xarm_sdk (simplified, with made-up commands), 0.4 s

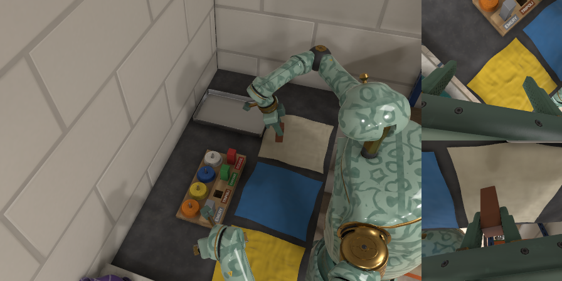R 365 -287 912, -38 -6 -92, 14 -99 0, 28. L 460 251 1009, 22 -37 -90, -87 -50 -1, 110. Base. Camera 310 679 1987, 21 -61 -77, -96 -26 -5
right.set_servo_cartesian([364.9, -287.0, 912.3, 179.9, 22.8, 8.2])
right.set_gripper_position(215)
left.set_servo_cartesian([459.9, 251.3, 1008.7, -179.7, -25.7, -60.3])
left.set_gripper_position(850)
base.move(0.0, 0.0, 0.0)

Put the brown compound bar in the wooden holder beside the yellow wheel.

right.set_servo_cartesian([409.4, -201.4, 913.2, 180.0, 22.3, 4.3])
right.set_gripper_position(186)
left.set_servo_cartesian([459.7, 251.3, 1008.8, -179.7, -25.7, -60.3])
